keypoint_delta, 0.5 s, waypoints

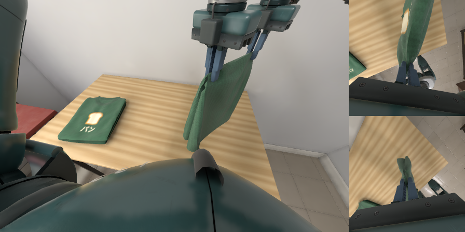R 256 165 405, 3 100 -4, 65 -5 -75, 7. L 95 157 268, 5 100 -5, 66 -7 -75, 7. Base. Head 12 50. Camera 578, 0 77 64, 100 0 0

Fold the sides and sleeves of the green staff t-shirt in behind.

R494502509520499482521496497 L534500473521496497520500482 E499499
